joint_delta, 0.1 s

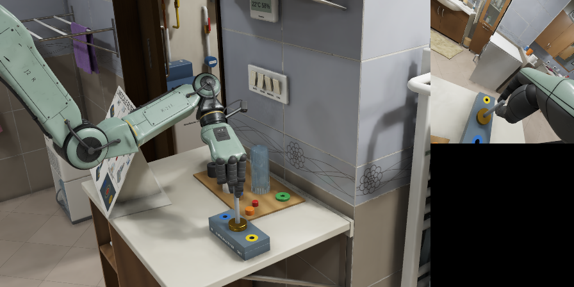R joints -6 17 86 -44 -113 94, 561 -91 153, -2 -9 -100, -22 -97 9, 0, tips 18 42 148, 22 66 150, 8 54 76, -13 51 68. Torso joints 838. Base. Camera 6 -1056 753, 43 81 -39, 87 -49 -7

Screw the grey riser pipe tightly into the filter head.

R500505495500500498501t504509498i501492497m500500500r500499501 B500500500
